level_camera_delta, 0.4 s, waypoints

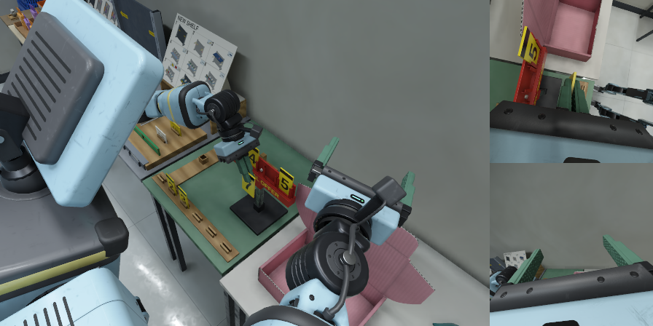R 194 363 346, 49 7 87, 86 13 -49, 110. L 16 681 593, 33 86 -39, -75 0 -66, 3. Base. Camera 974, 1 73 69, 100 -1 0

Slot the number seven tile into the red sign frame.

R500500500500500500500 L549460543500499499497 B500500500
